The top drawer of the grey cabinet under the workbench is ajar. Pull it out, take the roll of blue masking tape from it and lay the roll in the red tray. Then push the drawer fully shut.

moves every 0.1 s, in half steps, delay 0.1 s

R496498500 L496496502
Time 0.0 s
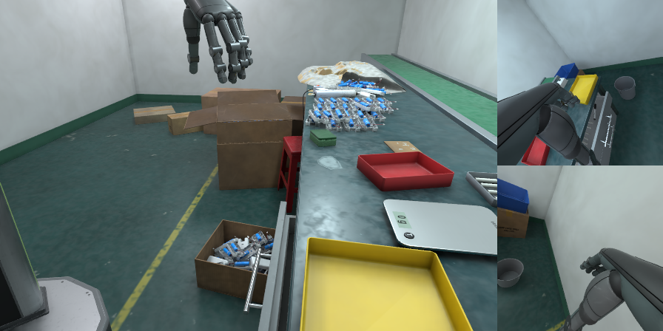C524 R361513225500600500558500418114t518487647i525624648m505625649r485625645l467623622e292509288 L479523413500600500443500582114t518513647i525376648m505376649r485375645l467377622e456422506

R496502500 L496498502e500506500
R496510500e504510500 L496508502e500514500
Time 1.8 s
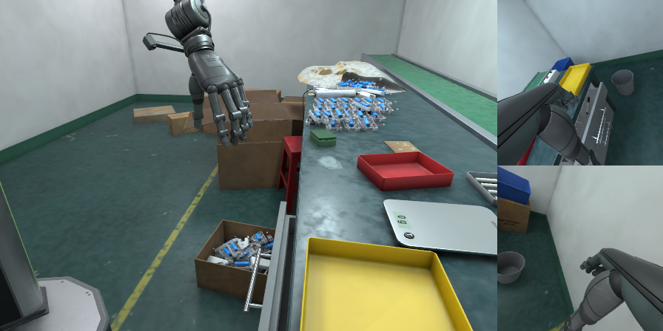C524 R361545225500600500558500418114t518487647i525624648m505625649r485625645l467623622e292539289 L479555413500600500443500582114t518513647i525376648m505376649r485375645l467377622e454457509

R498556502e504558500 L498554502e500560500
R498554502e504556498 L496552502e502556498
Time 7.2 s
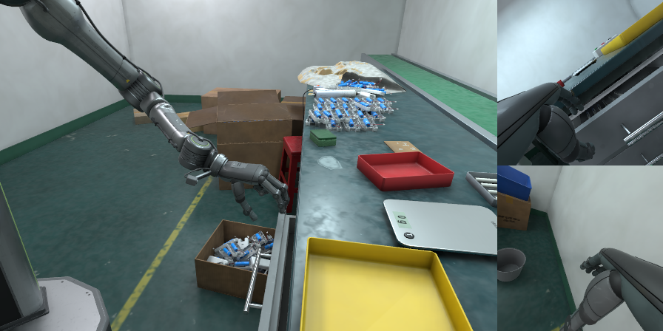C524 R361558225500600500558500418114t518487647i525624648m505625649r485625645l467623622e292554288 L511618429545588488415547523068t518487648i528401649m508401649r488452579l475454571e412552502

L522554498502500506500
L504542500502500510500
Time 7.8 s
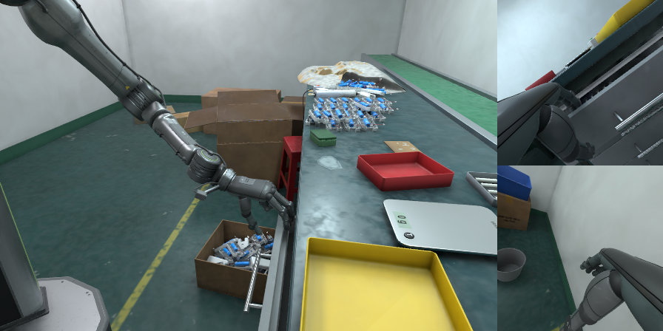C524 R361558225500600500558500418114t518487647i525624648m505625649r485625645l467623622e292554288 L512628429539591489412541524071t518487648i528398649m508400649r488452579l475454571e412555499

L382496522502500508500i500506500m500503500
L366496524502500508500i500507500
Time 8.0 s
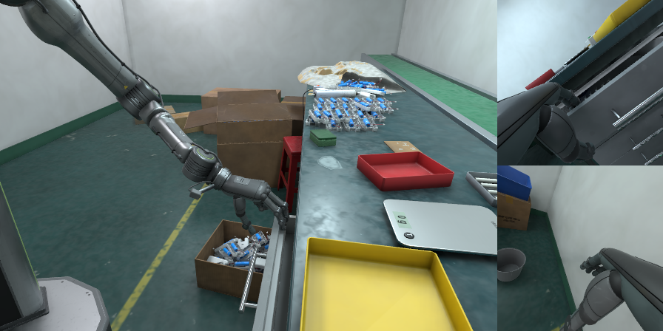C524 R361558225500600500558500418114t518487647i525624648m505625649r485625645l467623622e292554288 L507628430538592490411539524072t518487648i528396649m507398649r488452579l475454571e410555500

L360496525502500508500i500508500m500504500
L360496527502500508500i501508500
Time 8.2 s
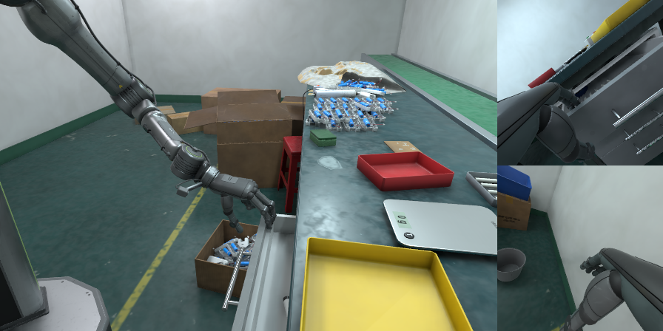C524 R361558225500600500558500418114t518487647i525624648m505625649r485625645l467623622e292554288 L495627432535593491410537524071t518487648i528398649m507400649r488452579l475454571e399555506

L358496527502500508500i500508500m500503499
L358496527502500508500m500503499
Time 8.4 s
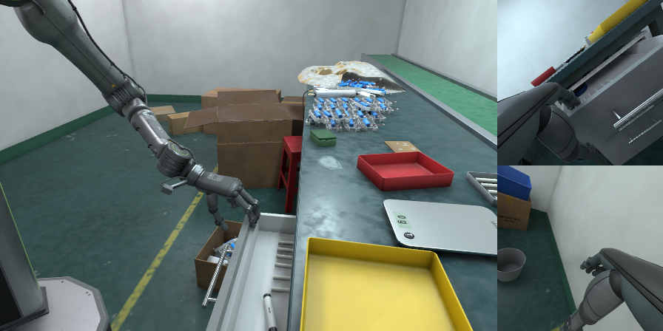C524 R361558225500600500558500418114t518487647i525624648m505625649r485625645l467623622e292554288 L487627433534594491410535524069t518487648i528399649m507401649r488452579l475454571e395555507

L358496527502500508500i500507500
L358496527502500508500
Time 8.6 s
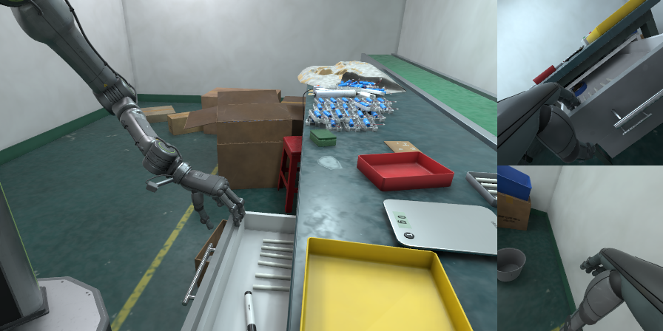C524 R361558225500600500558500418114t518487647i525624648m505625649r485625645l467623622e292554288 L474627436532594492409533525068t518487648i528401649m507402649r488452579l475454571e382554511

L358494527502500508500
L360494527502500508500
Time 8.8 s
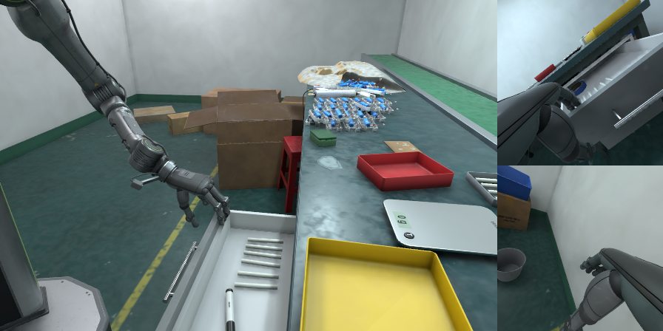C524 R361558225500600500558500418114t518487647i525624648m505625649r485625645l467623622e292554288 L467627437531595492408532525068t518487648i529401649m507402649r488452579l475454571e377553512

L364494527502500508500i499506500
L382496524500500508500m500501500
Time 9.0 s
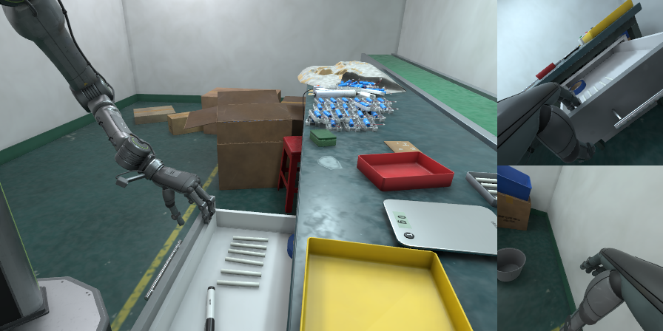C524 R361558225500600500558500418114t518487647i525624648m505625649r485625645l467623622e292554288 L456627439529595493408530525068t518487648i529401649m507402649r488452579l475454571e366552513

L404496520
L438498513500502504500i499505499
